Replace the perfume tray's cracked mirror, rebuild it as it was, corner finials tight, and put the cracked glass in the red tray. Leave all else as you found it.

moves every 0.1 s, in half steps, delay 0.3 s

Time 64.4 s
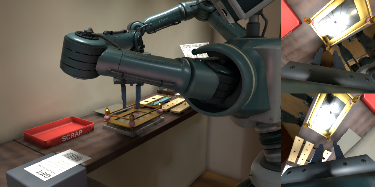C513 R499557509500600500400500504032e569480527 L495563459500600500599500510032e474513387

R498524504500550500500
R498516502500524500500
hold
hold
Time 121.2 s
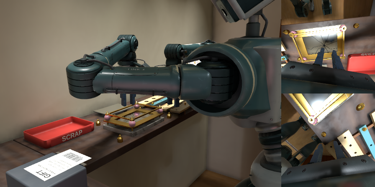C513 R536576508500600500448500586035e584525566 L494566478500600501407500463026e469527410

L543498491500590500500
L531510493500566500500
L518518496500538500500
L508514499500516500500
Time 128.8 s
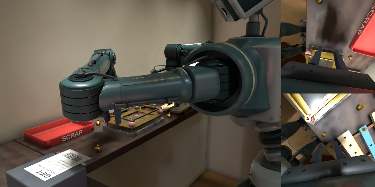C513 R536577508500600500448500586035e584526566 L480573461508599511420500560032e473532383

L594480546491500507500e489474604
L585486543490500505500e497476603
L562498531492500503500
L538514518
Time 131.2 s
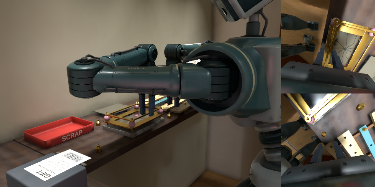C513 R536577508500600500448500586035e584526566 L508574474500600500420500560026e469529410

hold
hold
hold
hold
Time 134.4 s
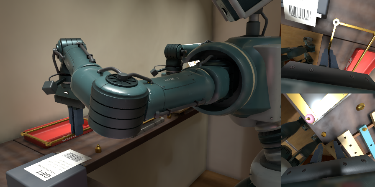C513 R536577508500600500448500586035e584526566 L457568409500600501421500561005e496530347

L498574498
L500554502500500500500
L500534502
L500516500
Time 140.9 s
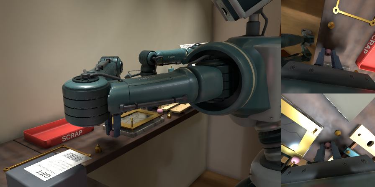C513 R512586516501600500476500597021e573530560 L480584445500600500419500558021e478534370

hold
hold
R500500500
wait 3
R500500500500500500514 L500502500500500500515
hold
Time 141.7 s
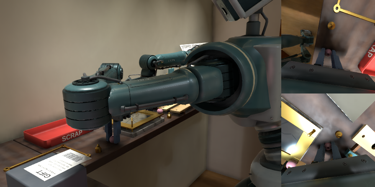C513 R512587516500600500475500597021e573531560 L480586444500600500419500558021e478534370

hold
hold
R500494500 L500494502
R500476500 L500478502
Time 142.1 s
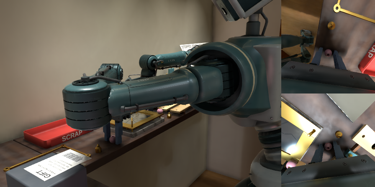C513 R512587516500600500475500597035e573531560 L480587444500600500419500558036e478534370

R500456498 L500460502
R503438492 L500446500
R511436473 L496444515
R525450437 L487452546
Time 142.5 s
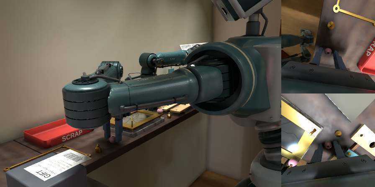C513 R512583516500600500476500597035e573529560 L480583445500600500419500558036e478533370

R535462412 L480462575
R538470405 L478470589
R533478416 L476474591
R524500441 L477478587e482486589
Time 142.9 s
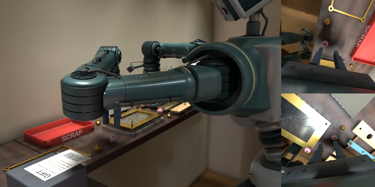C513 R516572505500600500476500597035e570523557 L478572453500600500419500558036e474531379

R513512468 L480488571e490484570
L487504548e495496543
R502504496 L493514525
L497510508
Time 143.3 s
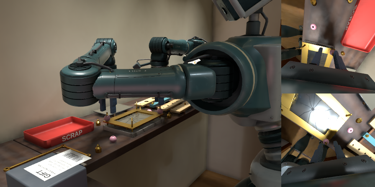C513 R521570492500600501476500597035e565521553 L473568470500600500419500558036e470528397

hold
L500502500
hold
hold
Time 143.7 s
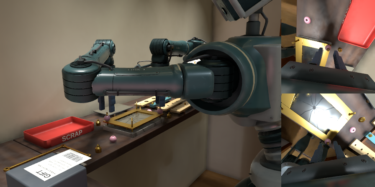C513 R522571491500600500476500597035e565522553 L473570473500600500419500558036e469529400

hold
R498512500 L500512500
R498522498 L500524500
R498528498 L500530498
R500528498 L500528498
R500526500 L500526500
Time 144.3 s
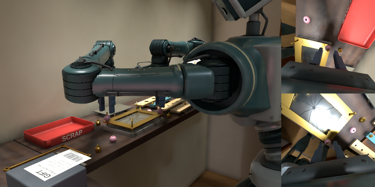C513 R521573491500600500476500597035e565523553 L473572474500600500419500558036e469530400

R500522500 L500522500
R500514500 L500512500
hold
hold
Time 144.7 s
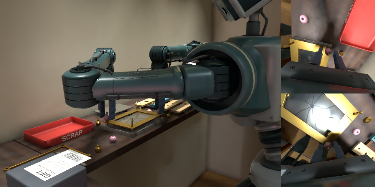C513 R521578491500600500476500597035e564526553 L473578473500600500419500558036e469533399

R500500500500500500464 L500500502500500500464
hold
L500500500
hold
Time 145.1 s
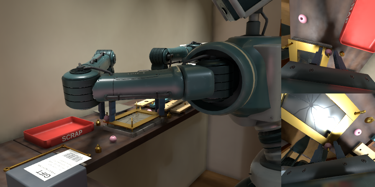C513 R521579491500600500476500597034e564526553 L473578473500600500419500558031e469533399

hold
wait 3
R500480500 L500480500
R500458500 L500458500
R500444500 L500440500
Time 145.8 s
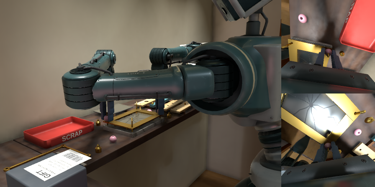C513 R521579491500600500475500597022e564526553 L473578474500600500419500558022e469533399

R500446504 L497442494
R499470528500502500500 L489470469500502498500
R498504559 L478506442500504498500
R498540577 L470540425500506500500e513510420
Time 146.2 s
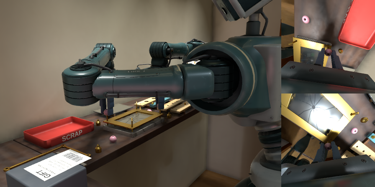C513 R521571491500600500476500597022e565521552 L473569473500600500419500558022e469529400

R498562577 L470560425
R500572552500502500500 L478572446498502500500
R499570524e515530512 L491574475
R499556508 L497558492500502500500
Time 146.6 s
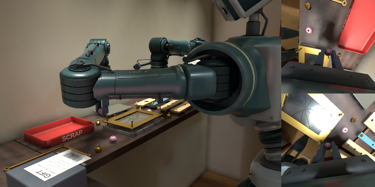C513 R521573503500600500476500597022e573526559 L468572461500600500420500561022e472531385

R500538502 L500538498
R500518500 L500518500
L500506500
hold
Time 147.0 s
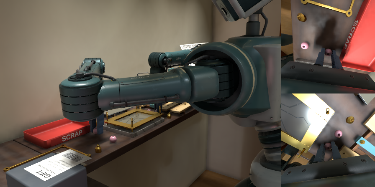C513 R521586508500600500477500597022e575531561 L466585456500600500421500562022e473535382

hold
R500500500
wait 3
R500500500500500500514 L500502500500500500514
hold
hold
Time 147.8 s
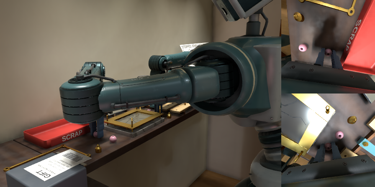C513 R521588508500600500477500597022e575531561 L466586456500600500421500562022e473536382

hold
R500492500 L500492500
R500476500 L500474500
R500454500 L496456496
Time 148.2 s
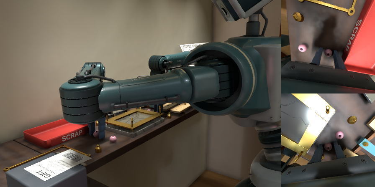C513 R521588508500600500477500597036e575531561 L466587456500600500421500562036e473536382

R500436500 L488448485
R497428492500514500504 L479452474
R491438475500550500500 L477472470
R485456457500582500500 L481490478
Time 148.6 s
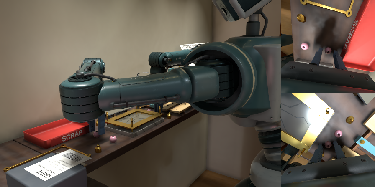C513 R521581508500600500477500597036e575527561 L465581456500600500421500562036e473533381

R480478448500602500500 L489498487
R478494446500610500500
R478502446500614500500e462478462
R478500446500614500500
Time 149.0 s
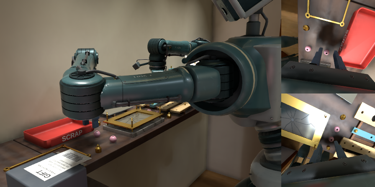C513 R519570502500600500517500599040e569521556 L461575450500600501421500562036e475532377

R480500446500614500500
R480500446498614502500
R480500446498612502500
R480502446500610500500
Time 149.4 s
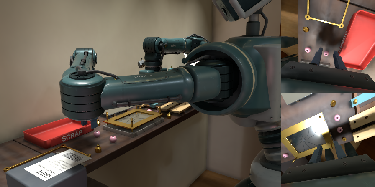C513 R514569491501600501584499555040e561517548 L461575450500600500421500562036e475532377

R478504448500606500500
R481510456500594502500
R489522471500564502500
R494528485498536500500
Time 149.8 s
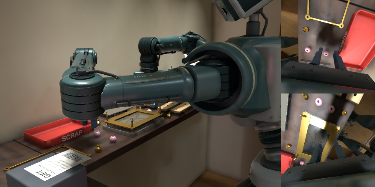C513 R510570480501600500598499479040e555514538 L461575450500600500421500562036e475532377

R497518494
hold
hold
hold
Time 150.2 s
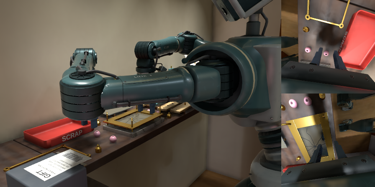C513 R508574474500600500581500441040e552515535 L461575450500600500421500562036e475532377

R500500500
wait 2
R500510500502502500500
R502518500
R502524498500502500500
R500524498
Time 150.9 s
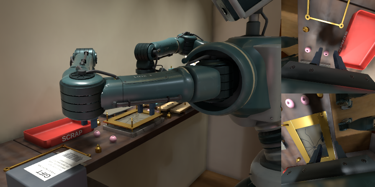C513 R508575474500600500581500441040e552515535 L461575450500600500421500562036e474532377

R500522500
R500518500
hold
R500504500
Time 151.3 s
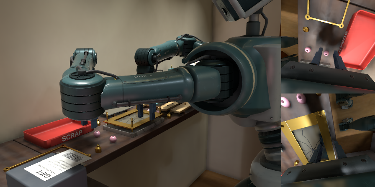C513 R508580474500600500580500440040e552518535 L461575450500600500421500562036e475532377

hold
R500500500500500500460
hold
hold
hold
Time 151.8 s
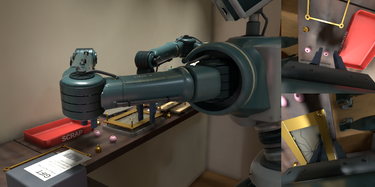C513 R508581474500600500580500440039e552518535 L461575450500600500421500562036e475532377

hold
hold
hold
hold
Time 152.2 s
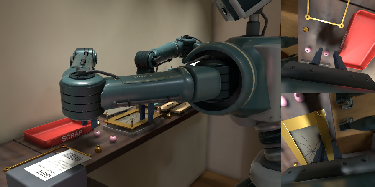C513 R508581474500600500580500440025e552518535 L461575450500600500421500562036e475532377

R500484500
R500468500
R498456500
R500454500
R500456500
R500464500
R500478500
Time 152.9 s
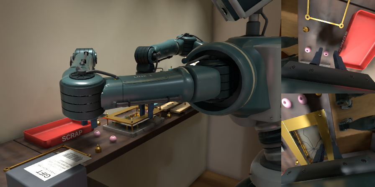C513 R508574474500600500580500440025e552514535 L461575450500600500421500562036e475532377

R500492500
hold
hold
hold
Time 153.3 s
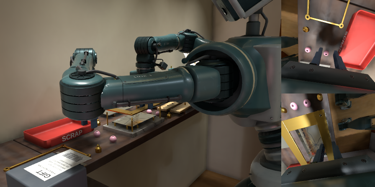C513 R508568474500600500580500440025e553512535 L461575450500600500421500562036e475532377

R514498517 L506482503
R528496535 L515464512500500500540
R547490559500500502500 L540466538500498500540
R558488574 L565482559500498500540
R566488583 L578494572500498500540
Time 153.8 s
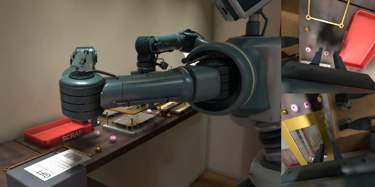C513 R511568477500600500580500440025e555512538 L462572451500600500421500562037e474531378

R570488587 L585496575500498500540
R570488589e590496571 L587500575500498498540e483488586
R570488589e596496564 L585500575500500498537e490486590
R568488585 L580504572500500500500e496492591
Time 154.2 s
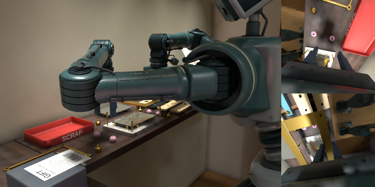C513 R523566493499600500580500440025e569512554 L477569465500600500420500560073e470531392

R563492578 L573508564e499502583
R544504555 L549522545e502510554
R526516531 L524530521e500512522
R509516513 L507526505
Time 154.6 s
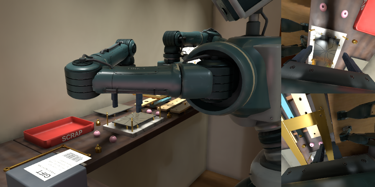C513 R537564511499600500580500440025e589512566 L494570480500600499420500560109e469529410

hold
hold
hold
hold
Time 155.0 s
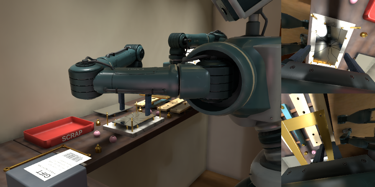C513 R541566515500600500580500440025e594514568 L497575483500600500420500560110e469531414

L500508500
L500518498
L500524498
L500524500
R500500500 L500522500
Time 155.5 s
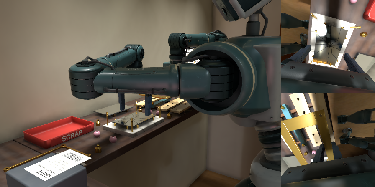C513 R541566515500600500580500440025e594514568 L497576483500600500420500560110e469532414

L500518500
hold
L500504500
hold
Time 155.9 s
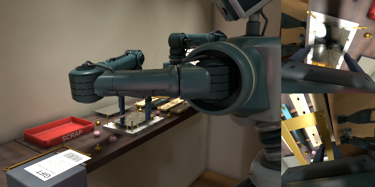C513 R541566515500600500580500440025e594514568 L497580482500600500420500560110e469534413

L500500500500500500476
hold
hold
hold
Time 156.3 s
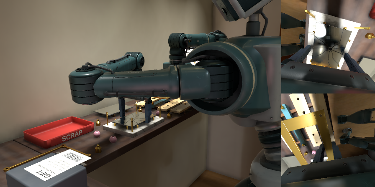C513 R541566515500600500580500440025e594514568 L497581482500600500420500560105e469534413

hold
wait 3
L500480500
L498458500
L492436497
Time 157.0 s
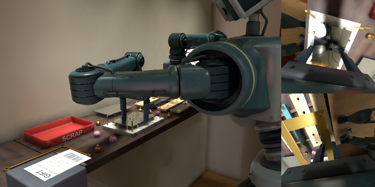C513 R541566515500600500580500440025e594514568 L497581482500600500420500560094e469534413

L477430492
L444450482
L414478471
L398496465500502500500
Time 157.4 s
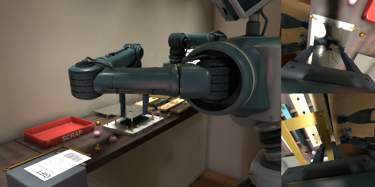C513 R541566515500600500580500440025e594514568 L495570482500600500420500560094e469529413

L396500465e501500452
L394500465e502498460
L394500465e502498468
L393500463500502502500e503500472
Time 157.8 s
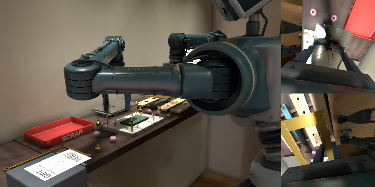C513 R540566515500600500580500440025e594514568 L475567475501600500421500561094e469529403

L393500463e502498482
L396498465e501494492
L398500467498502502500
L412516471
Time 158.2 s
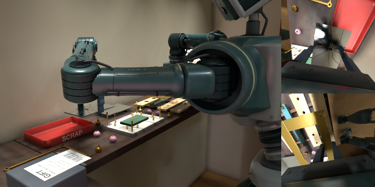C513 R541566515500600500580500440025e594514568 L453568468501600500421500562094e470529397

L431534477
L460544488
L486540498
L500524500
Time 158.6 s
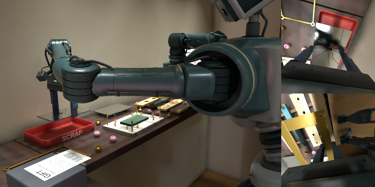C513 R541566515500600500580500440025e594514568 L435571462500600500422501563094e470529397

L502508500
hold
hold
hold
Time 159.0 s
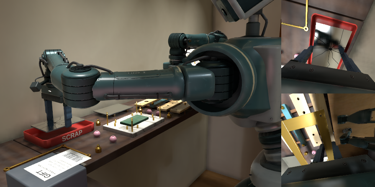C513 R541566515500600500580500440025e594514568 L433577461500600500422500563094e470532397

L502516502
L502532504
L500540502
L500536500
L500528500
L500518500
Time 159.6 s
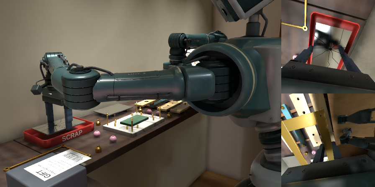C513 R541566515500600500580500440025e594514568 L433581462500600500422500563094e470534397

L500508500
hold
hold
L500502500500500500510
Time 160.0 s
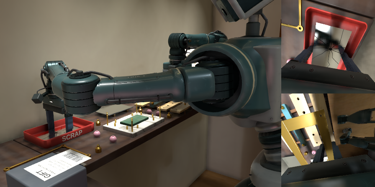C513 R541566515500600500580500440025e594514568 L433586462500600500422500563094e470536397

L500502500500500500505
hold
L500502500
L500492500
L500476500
